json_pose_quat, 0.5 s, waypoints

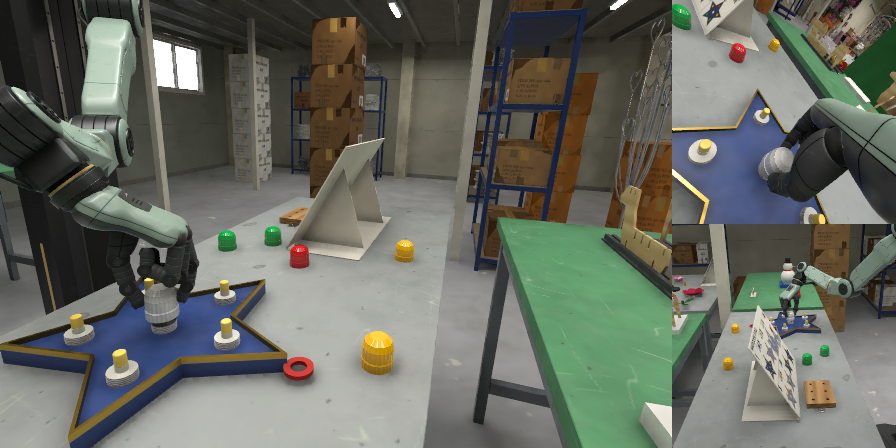R 463 -478 78, 0 1 -100, 89 46 0, 22, tips 19 27 148, 20 84 150, 8 54 76, -13 51 68. Base. Camera 778 -913 330, -14 95 -28, 99 15 3
{"arm": {"position": [0.463, -0.478, 0.078], "rotation": [0.003, -0.518, -0.855, -0.002], "gripper": 0.022, "thumb": [0.019, 0.027, 0.148], "index": [0.020, 0.084, 0.150], "middle": [0.008, 0.054, 0.076], "ring": [-0.013, 0.051, 0.068]}, "base": [0.000, 0.000, 0.000]}

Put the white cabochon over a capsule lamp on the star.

{"arm": {"position": [0.463, -0.478, 0.059], "rotation": [0.002, -0.519, -0.855, -0.001], "gripper": 0.007, "thumb": [0.020, 0.039, 0.147], "index": [0.022, 0.071, 0.147]}}
